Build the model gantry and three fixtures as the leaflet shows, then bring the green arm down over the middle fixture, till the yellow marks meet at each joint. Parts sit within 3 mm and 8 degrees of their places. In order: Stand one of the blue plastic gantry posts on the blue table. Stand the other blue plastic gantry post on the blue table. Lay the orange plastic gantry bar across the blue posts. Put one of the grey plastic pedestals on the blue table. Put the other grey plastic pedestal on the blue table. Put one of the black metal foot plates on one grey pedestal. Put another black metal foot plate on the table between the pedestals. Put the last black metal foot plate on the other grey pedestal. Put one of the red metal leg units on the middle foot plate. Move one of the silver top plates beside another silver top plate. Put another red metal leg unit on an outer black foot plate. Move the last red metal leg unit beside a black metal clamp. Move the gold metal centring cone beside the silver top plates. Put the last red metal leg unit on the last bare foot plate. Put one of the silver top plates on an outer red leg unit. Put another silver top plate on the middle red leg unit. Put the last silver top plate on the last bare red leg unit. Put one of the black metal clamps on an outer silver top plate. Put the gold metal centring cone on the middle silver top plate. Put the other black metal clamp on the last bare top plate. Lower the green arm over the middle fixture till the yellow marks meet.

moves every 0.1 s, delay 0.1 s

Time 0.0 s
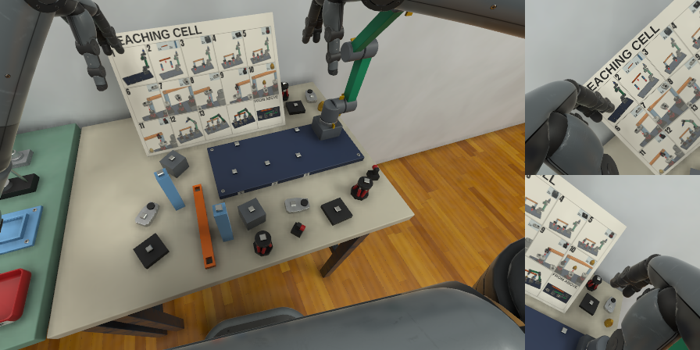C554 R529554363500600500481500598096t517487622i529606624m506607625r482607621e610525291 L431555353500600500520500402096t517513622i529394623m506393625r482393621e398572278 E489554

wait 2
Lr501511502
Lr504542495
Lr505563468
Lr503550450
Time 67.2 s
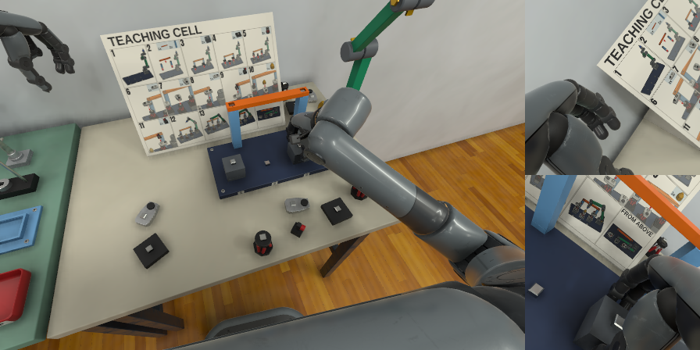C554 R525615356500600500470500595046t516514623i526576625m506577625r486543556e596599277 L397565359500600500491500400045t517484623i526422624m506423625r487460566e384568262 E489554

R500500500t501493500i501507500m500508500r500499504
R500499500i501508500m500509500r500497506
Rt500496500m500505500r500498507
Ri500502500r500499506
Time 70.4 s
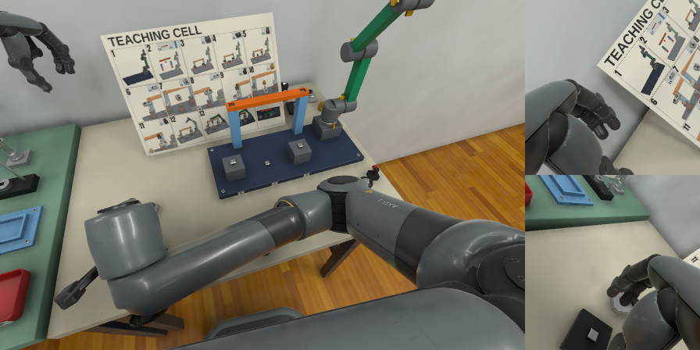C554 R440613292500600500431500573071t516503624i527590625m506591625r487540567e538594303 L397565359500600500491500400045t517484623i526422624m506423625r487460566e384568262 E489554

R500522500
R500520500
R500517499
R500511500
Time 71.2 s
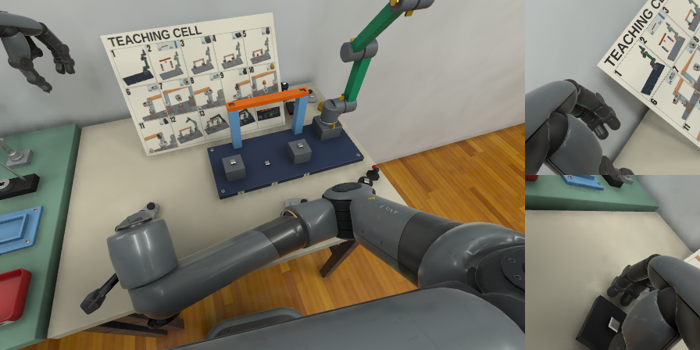C554 R440624292499600500431500573071t516503624i527590625m506591624r487540567e541597301 L397565359500600500491500400045t517484623i526422624m506423625r487460566e384568262 E489554

Rt500506500i500496500m500495500
hold
Ri500496500
Rt500505500i500496500m500495500
Rt500505500i500496500m500495500
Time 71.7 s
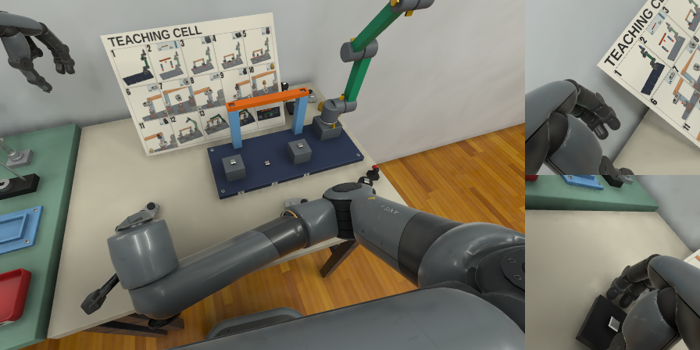C554 R440624292499600500431500573064t516507623i527586625m506587624r487540567e542597301 L397565359500600500491500400045t517484623i526422624m506423625r487460566e384568262 E489554

Rt500505500i500496500m500495500
Rt501505500i500495500m500495500
Rt501505500i500495500m500495500
Rt500505500m500495500
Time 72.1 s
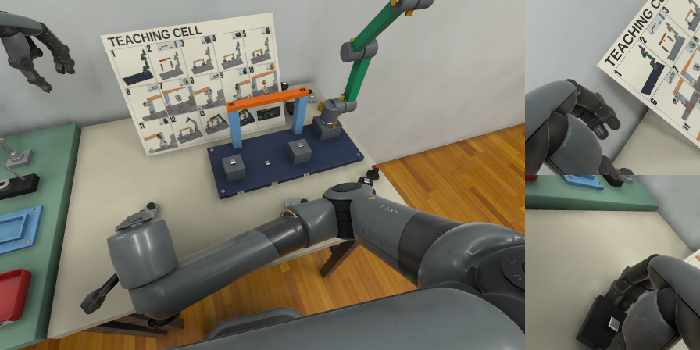C554 R440624292500600500431500573055t516510623i527582625m506582624r487540567e541597301 L397565359500600500491500400045t517484623i526422624m506423625r487460566e384568262 E489554

Rt501500500i500495500m500495500
Ri500495500m500501500
Rt500507500i500497500m500498500
Rt501524497i499491499m500491498r500500498
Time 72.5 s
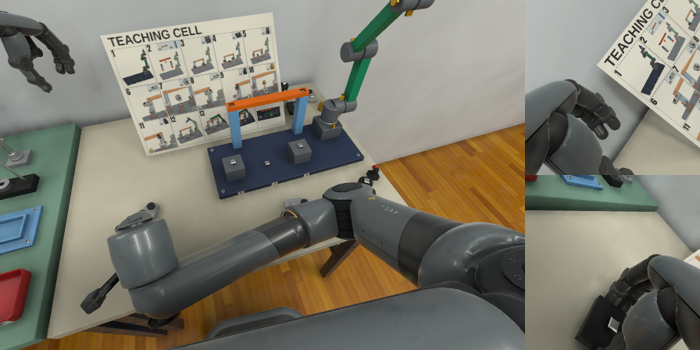C554 R440624292499600500431500573052t517510623i526579625m506579624r487540567e542597301 L397565359500600500491500400045t517484623i526422624m506423625r487460566e384568262 E489554

Rt502537492i499484497m500483496r500500497
Rt503540489i499481496m500481494r500500497
Rt504540488i498479495m500479493r500500497
Rr500500497
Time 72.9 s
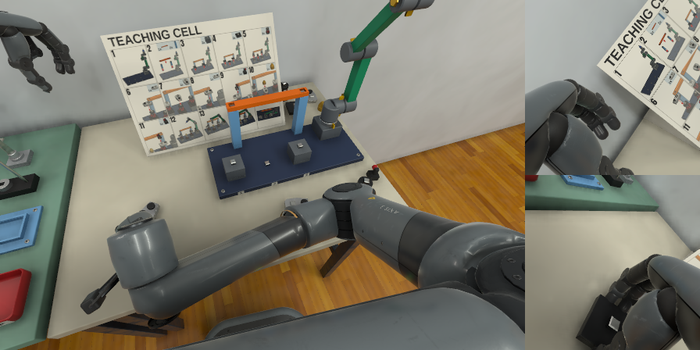C554 R440624292499600500431500573048t516514623i526578625m506578624r487540564e542597301 L397565359500600500491500400045t517484623i526422624m506423625r487460566e384568262 E489554

Rm500479494r500500497
Rr500500497
R502495502
R505484505r500501497
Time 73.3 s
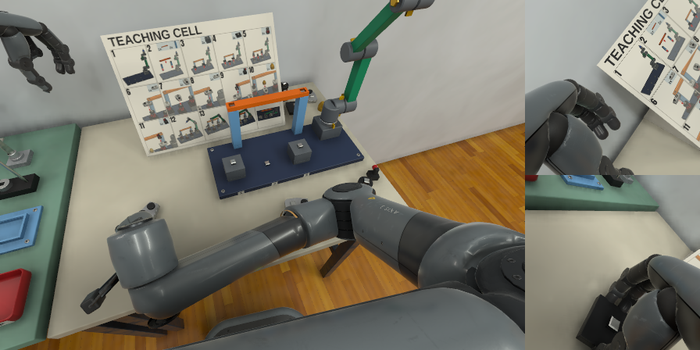C554 R440624292500600500431500573047t516514623i526578625m506578624r487540560e541597301 L397565359500600500491500400045t517484623i526422624m506423625r487460566e384568262 E489554

R513477515500503500500e508493509
R526478529500506500500
R536481539500508500500r500501499
R540482543500510500500
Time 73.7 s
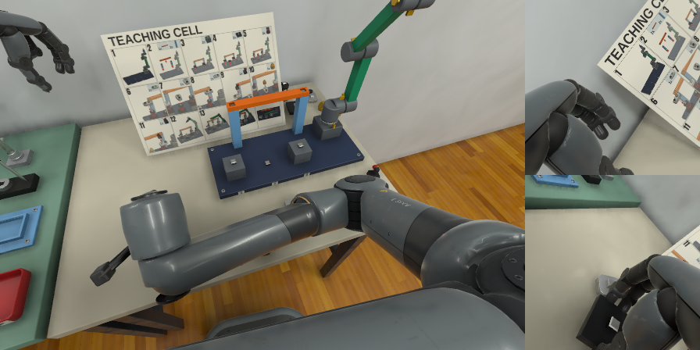C554 R448615301500600500436500577047t516514624i526578625m506578625r487541557e546595304 L397565359500600500491500400045t517484623i526422624m506423625r487460566e384568262 E489554

R541482545500512499500
R541482545500514499500
R541482545501514499500e530491503
R541482545501513500500e530489503
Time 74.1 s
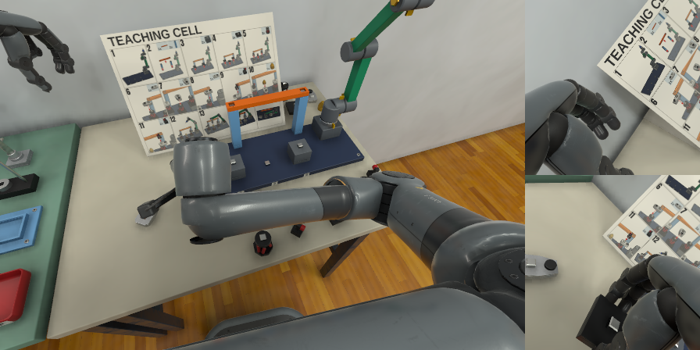C554 R466608320500600500451500587047t516514624i526578625m506578625r487542557e561593305 L397565359500600500491500400045t517484623i526422624m506423625r487460566e384568262 E489554

R540482544500512500500
R537484540500510499500
R530487533501507499500
R521490524501504500500
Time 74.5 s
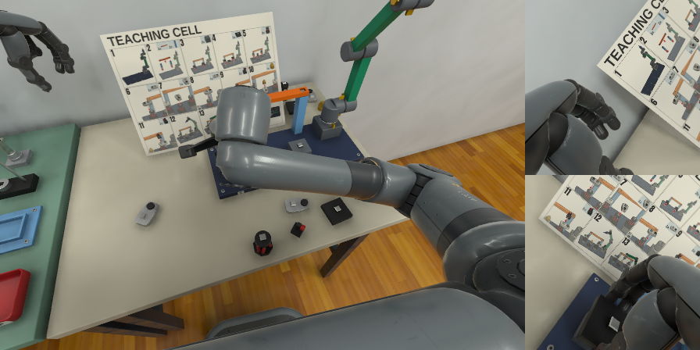C554 R483600339500600500466500594047t516514624i526578625m506578625r487542557e573589306 L397565359500600500491500400045t517484623i526422624m506423625r487460566e384568262 E489554

R513493515500502500500
hold
R501499501
hold
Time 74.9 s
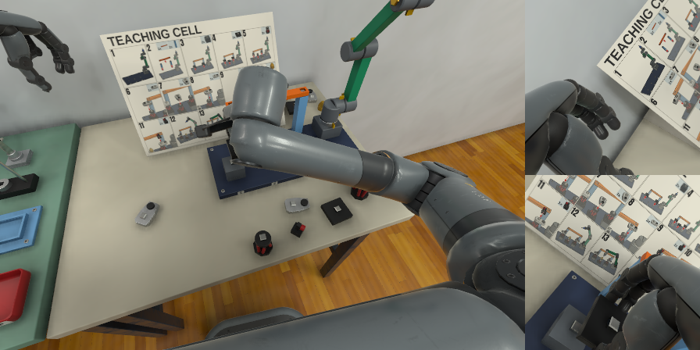C554 R487598344500600500468500595047t516514624i526578625m506578625r487542557e577587305 L397565359500600500491500400045t517484623i526422624m506423625r487460566e384568262 E489554

hold
R495505498501501499500
R491511497
R488514497500501498500
R489514497
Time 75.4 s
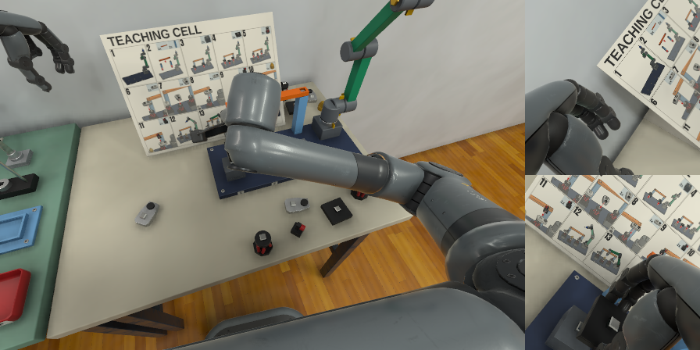C554 R485600343501600501469500595047t516514624i526578625m506578625r487542557e575588306 L397565359500600500491500400045t517484623i526422624m506423625r487460566e384568262 E489554

R492514498
R496513498
R499509499
R500506500
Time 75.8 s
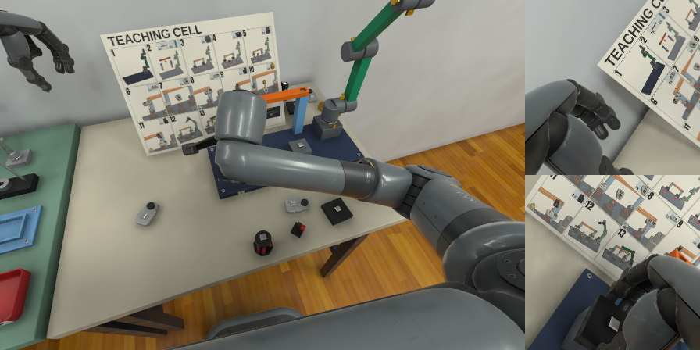C554 R482607343503600500470500595047t516514624i526578625m506578625r487542557e573590305 L397565359500600500491500400045t517484623i526422624m506423625r487460566e384568262 E489554

R500504500
R500503500
hold
hold
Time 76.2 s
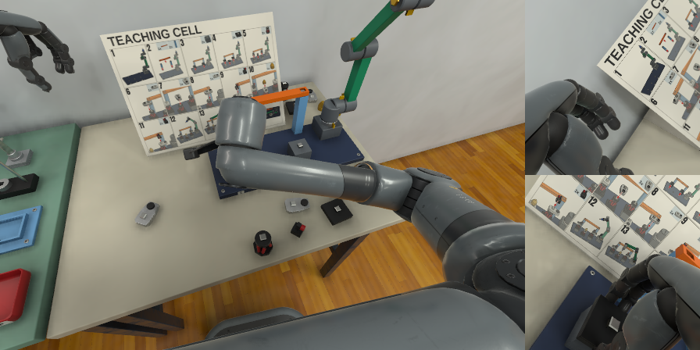C554 R482609343502600500470500595047t516514623i526578625m506578625r487542557e573590305 L397565359500600500491500400045t517484623i526422624m506423625r487460566e384568262 E489554

hold
R500501500t506540488r500501500
R500503500
R500504499
R500503499
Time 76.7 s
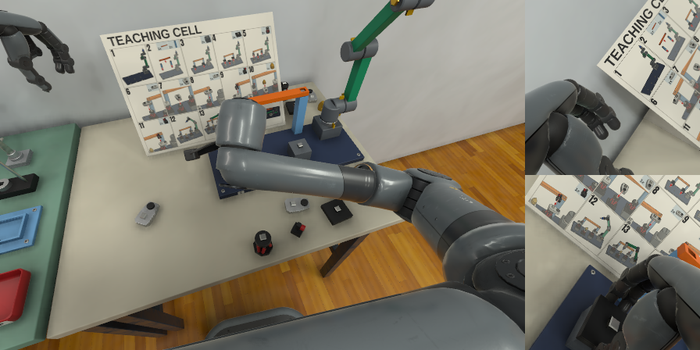C554 R482610343502600500470500595047t516514624i526578625m506578624r486543557e573591304 L397565359500600500491500400045t517484623i526422624m506423625r487460566e384568262 E489554

R500503499
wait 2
Rt502521497i499489499m500489498
R499502500t500501500i500499500m500499500
Rt500499500i500501500m500501500
R500502499t500499500i500502500m500502500
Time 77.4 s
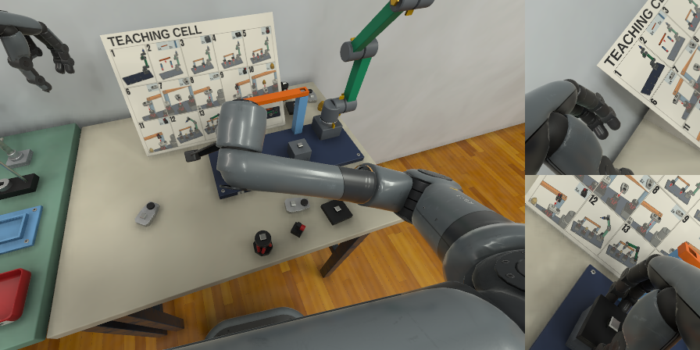C554 R482610343502600501470500595049t516513624i526578625m506578625r486543557e573591304 L397565359500600500491500400045t517484623i526422624m506423625r487460566e384568262 E489554

Rt500499500i500502500m500502500
Rt501498500i500502500m500502500
R500500500t501493500i501508500m500508500r500499504
Ri501509500m500509500r500499505
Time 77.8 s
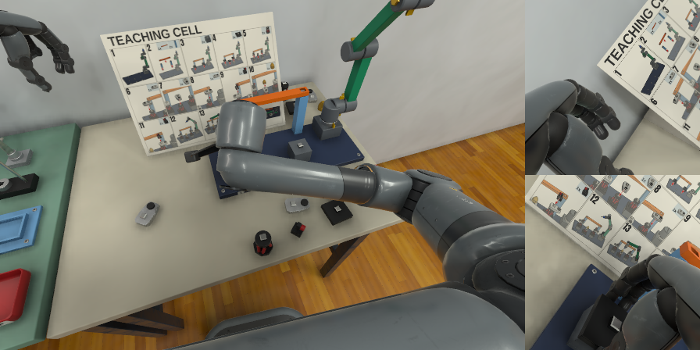C554 R482610343502600500470500595054t516510624i527581625m506581625r486543557e573591304 L397565359500600500491500400045t517484623i526422624m506423625r487460566e384568262 E489554

Rt500496500i501506500m500506500r500499505
R500498500t500501500i500499500m500500499r500499505 L502500499t500503500i500497500m500497500
R503487500i500498500m500498500r500499504e501493505 L511503497t500508500i501492500m500491500
R508477501r500499504 L523508494500499500500t500512500i501488500m500487500
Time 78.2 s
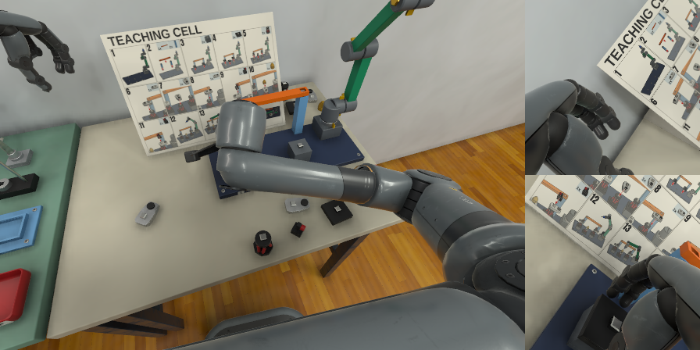C554 R482610343502600500470500595067t517505624i527589625m506588625r487542563e573591304 L398565359500600500491500400046t517485623i526422624m506422625r487460566e384568262 E489554

R526478505r500499502 L536512490500498500500
R544485509 L544514487500497500500m500495500
R556491511 L551516485500496500500
R561494512 L554517484500495500500
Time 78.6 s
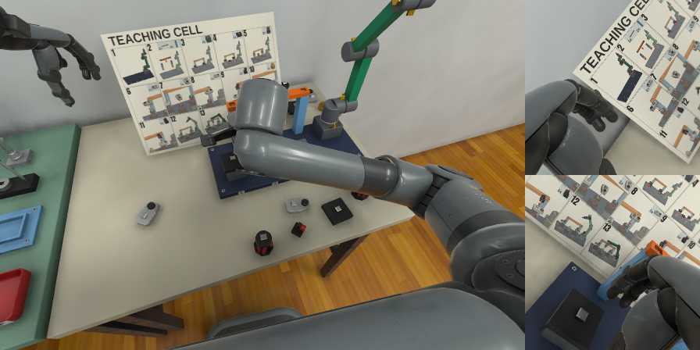C554 R493602345502600501470500595064t517506624i527587625m506587625r487540567e582588303 L412569355500600500494500400069t516496623i528410625m506410625r487460566e386573261 E489554

R562496512499501500500 L554518484499495500500
R562496512e548484464 L554518484499495500500
R561496512500501501500 L555518484500495500500
R561496512 L555518484500494500500
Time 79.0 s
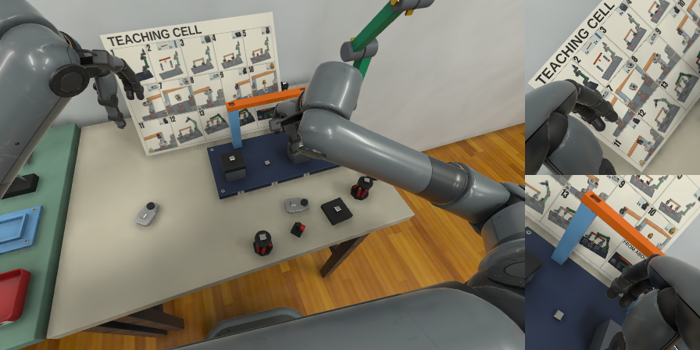C554 R519600350502600500470501595064t517506624i527587625m506587625r487540566e603583289 L435577348500600500502500400070t516497623i528410624m506409625r487460566e389578263 E489554

R562496512 L554518484500494500500
R562496513500501500500 L554518485500494500500
R561496512 L554518485499494499500
R562495512500501500500 L555518484499494499500
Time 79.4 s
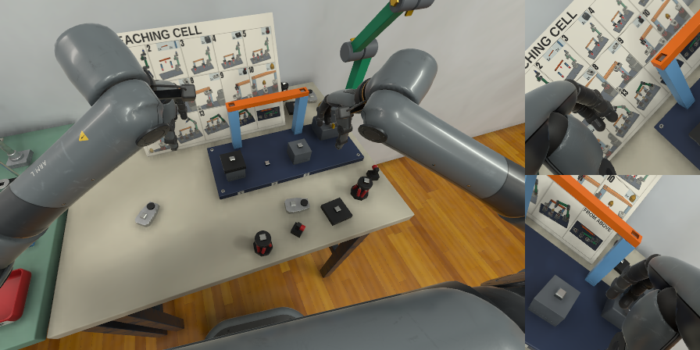C554 R545598355501600500471500596064t517506624i527587625m506587625r487540566e616576272 L459585341499600501511501401070t516497623i528410624m506409625r487460566e398583270 E489554

R562495512 L555518484500494500500
R561496512500501500500 L554518485500494500500
R557496511 L554518485500494500500e540505520
R550497510 L555517484500494500500e533489525
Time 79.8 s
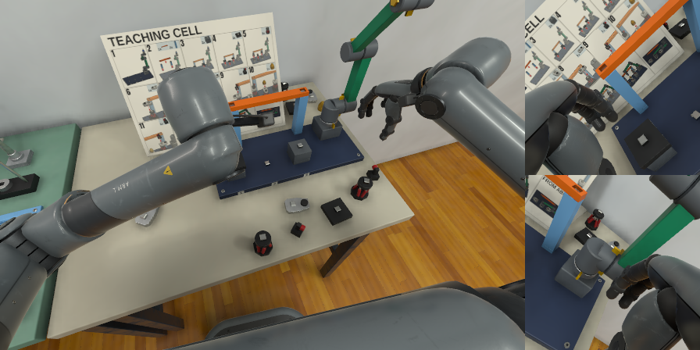C554 R572596360500600500471500596064t517506624i527587625m506587625r487540566e620575261 L483593335500600500520500402070t516497623i528410624m506409625r487460566e413587279 E489554

R538498507 L555517484500494500500e529473531
R526498505 L554517485499494499500e532470530
R513499503 L554517484499494499500e540475524
R504499501 L555517484500495499500e545477519
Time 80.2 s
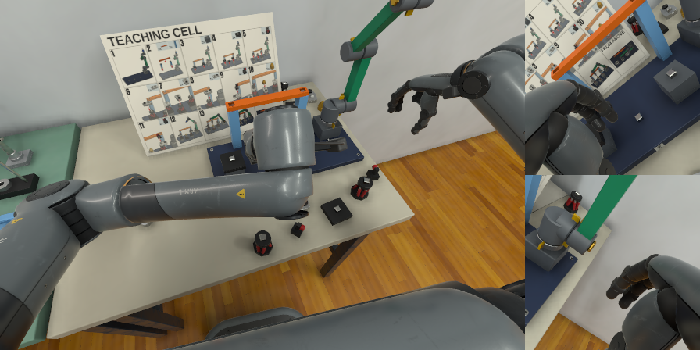C554 R589595364500600500472500596064t517506624i527587625m506587625r487540566e621574259 L507600328499600500529501404070t516497623i528410624m506409625r487460566e428579292 E489554

L555517484500496499500e547471517
L553517484499496499500e549465514
L548515485499497499500e547466508
L542512487500497499500e542468503
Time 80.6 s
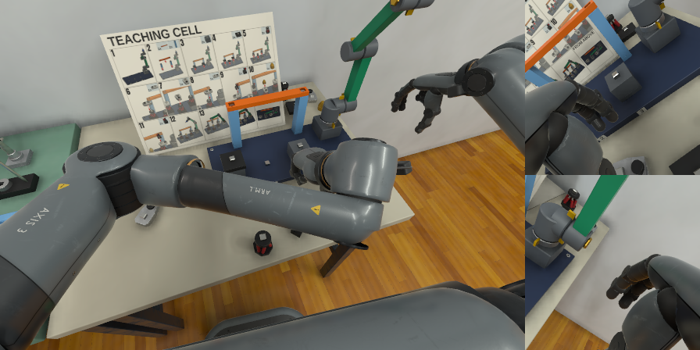C554 R591595364500600500472500596064t517506624i527587625m506587625r487540566e621574259 L531608321499600500536500407070t517497623i528410624m506409625r487460566e449566299 E489554

L533509490e536476499
L524507492500499499500e526484497
L513504496e514491498
L504501499
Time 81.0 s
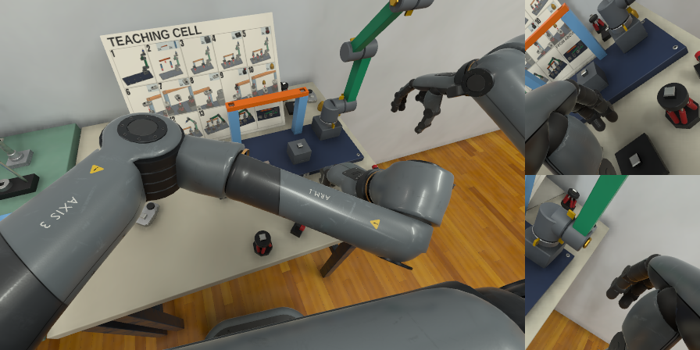C554 R590595364500600500472500596064t517506624i527587625m506587625r487540566e621574259 L545613316499600500539501408070t517497623i528410624m506409625r487460566e464556299 E489554

hold
hold
hold
L499507500e501494501
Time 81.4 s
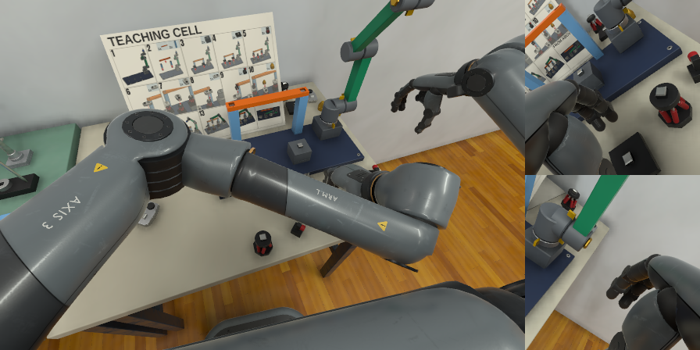C554 R590595364500600500472501596064t517506624i527587625m506587625r487540566e621574259 L547613316500600500539500408070t517497623i528410624m506409625r487460566e466555299 E489554

L498516501500499500500e501490501
L498521501e503490500
L498521500e506493499
Re499503500 L499518500e504497499
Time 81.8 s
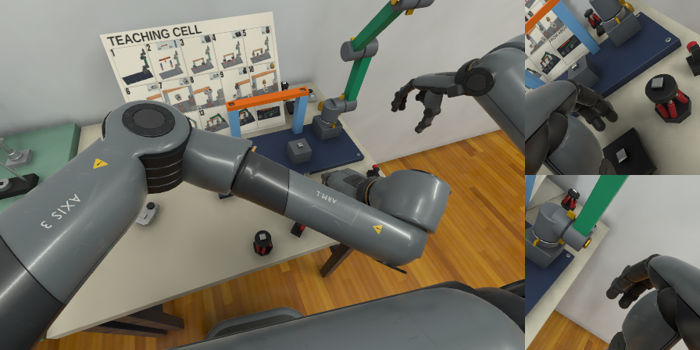C554 R590595364500600500472500596064t517506624i527587625m506587625r487540566e621574259 L546619316500600500540500408070t517497623i528410624m506409625r487460566e467552299 E489554

L499514500
L500508500
hold
L500504499
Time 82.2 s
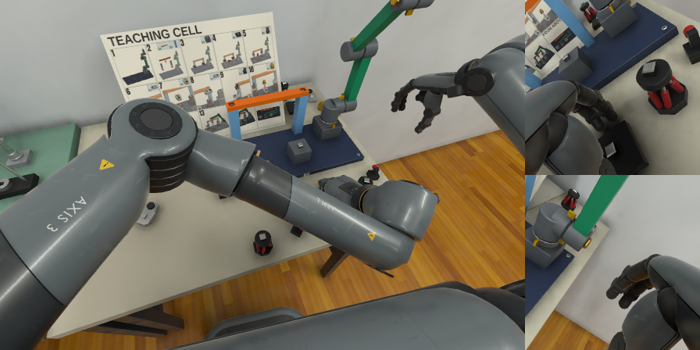C554 R590595364500600500472500596064t517506624i527587625m506587625r487540566e621574259 L546624317500600501540501408070t516497623i528410624m506410624r487460566e468551299 E489554

hold
Lt500495500i500504500m500503501
Lt500493500i499506500m500505500
hold
Lt500494500i499506500
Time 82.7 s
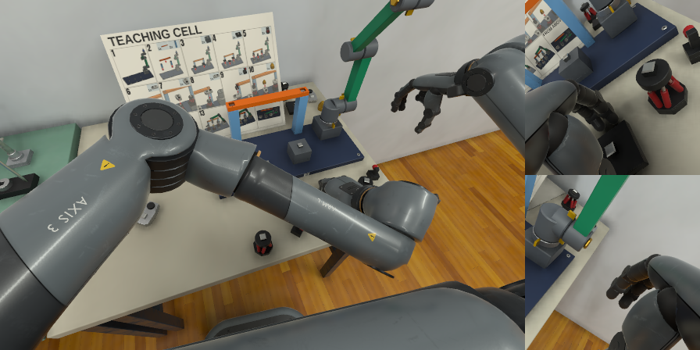C554 R590595364500600500472500596064t517506624i527587625m506587625r487540566e621574259 L546624317500600501540501408065t516495623i527414624m506411624r487460566e468551299 E489554

Lt501494500m500505500
Lt501494500i499506500m500505500
Lt501494501m500505501
Lt500494501m500504501
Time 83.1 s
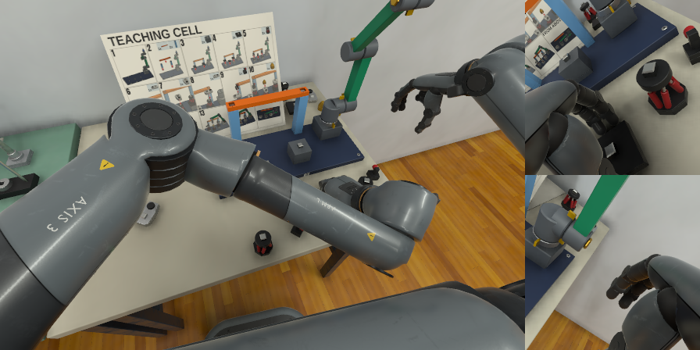C554 R590595364500600500472500596064t517506624i527587625m506587625r487540566e621574259 L546624317500600501540501408058t516491623i527416624m506417624r487460566e468551299 E489554

Li499505500m500505500
Li500505500m500505500
Li500505500m500505500
Lt501501499m500499500
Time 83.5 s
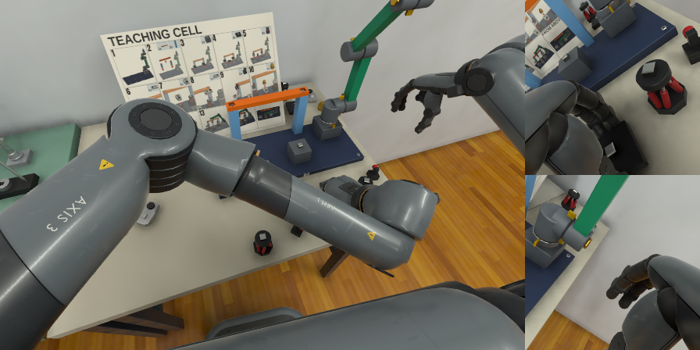C554 R590595364500600500472500596064t517506624i527587625m506587625r487540566e621574259 L546624317501600501540500408052t516490624i526421625m506421624r487460566e468551299 E489554

Li500505500
Lt501486499i500506500m500506499r500500499
Lt502471495i499512498m500513497r500500497
Lt503460490i499519496m500518495
Lm500518495r500500497
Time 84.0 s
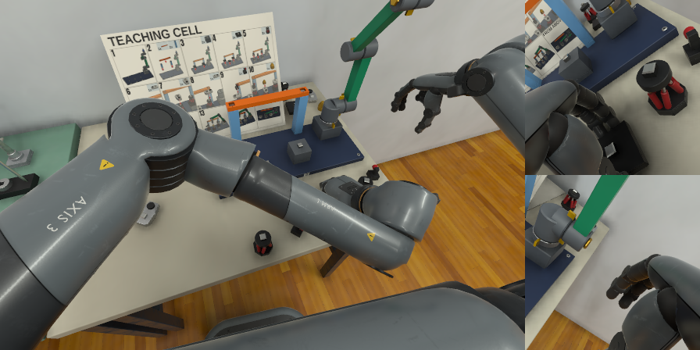C554 R590595364500600500472500596064t517506624i527587625m506587625r487540566e621574259 L546624317500600501540501408049t517488623i526422625m506422624r487460565e468551299 E489554

Lt503461489i498522495m500521494r500500497
Lr500500497
Lr500500497
hold
